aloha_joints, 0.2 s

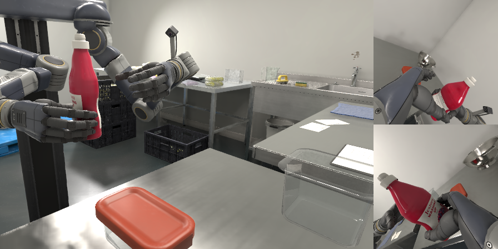R joints -72 68 103 95 20 -85 -15, 501 123 1050, -8 99 -10, 100 8 3, 75, tips 14 3 125, 21 91 126, 3 94 125, -13 95 121, -27 91 108. L joints 67 40 -45 96 101 -71 29, 498 215 1120, 1 -98 -19, -100 0 -3, 96, tips 15 12 123, 21 -106 124, 4 -106 125, -12 -107 122, -28 -104 102. Torso joints 586. Camera 1082 64 1196, -85 45 -29, 46 89 4
[1.175, 0.704, -0.793, 1.680, 1.762, -1.246, 0.514, 1.00, 0.015, 0.012, 0.123, 0.021, -0.106, 0.124, 0.004, -0.106, 0.125, -0.012, -0.107, 0.122, -0.028, -0.104, 0.102, -1.250, 1.195, 1.806, 1.664, 0.357, -1.487, -0.264, 0.78, 0.014, 0.003, 0.125, 0.021, 0.091, 0.126, 0.003, 0.094, 0.125, -0.013, 0.095, 0.121, -0.027, 0.091, 0.108, 0.586]

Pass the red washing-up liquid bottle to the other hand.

[1.191, 0.751, -0.745, 1.594, 1.821, -1.316, 0.465, 1.00, 0.015, 0.011, 0.123, 0.021, -0.105, 0.124, 0.004, -0.107, 0.125, -0.012, -0.107, 0.122, -0.028, -0.104, 0.103, -1.250, 1.195, 1.804, 1.666, 0.357, -1.489, -0.262, 0.62, 0.016, 0.032, 0.123, 0.020, 0.076, 0.126, 0.004, 0.085, 0.125, -0.012, 0.089, 0.122, -0.027, 0.091, 0.108, 0.586]
